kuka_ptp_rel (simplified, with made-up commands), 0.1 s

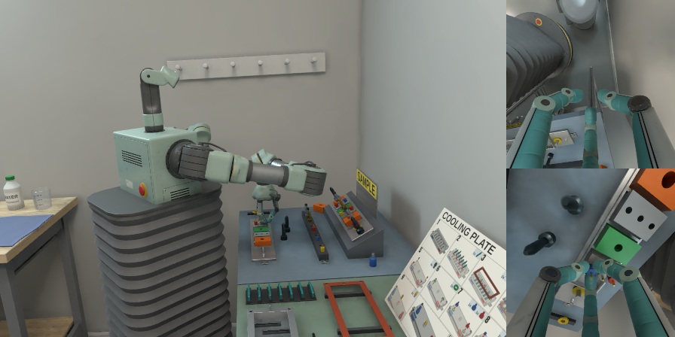R joints 73 33 -84 121 -143 116 88, 397 -112 909, 0 0 -100, -77 64 0, 7, tips 0 -11 146, 10 6 146, -11 6 146. L joints 83 59 -82 130 -130 115 100, 379 262 984, 0 0 -100, 39 92 0, 23, tips 0 20 147, 17 -10 147, -17 -10 146. Torso joints 401. Base. Camera -593 -1238 1502, 62 74 -25, 76 -65 -6

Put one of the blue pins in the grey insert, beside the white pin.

R: PTP_REL {A1 -0.05, A2 0.02, A3 -0.02, A4 0.00, A5 -0.04, A6 -0.04, A7 0.01}
R: GRIP(0.0)
L: GRIP(23.8)
